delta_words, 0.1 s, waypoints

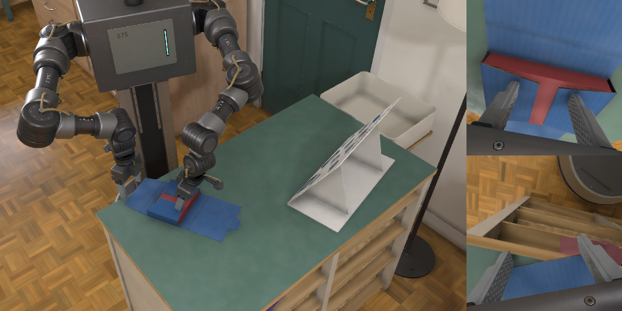R -366 1179 1125, -1 100 -2, 41 2 91, 80. L -175 1150 1040, -31 94 14, -40 0 -92, 61. Base. Camera 1972, -1 68 74, 100 1 0

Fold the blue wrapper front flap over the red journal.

R right 7 down 5 near 4 tipaway 0 L down 6 tipaway 0 open 1 B501500499
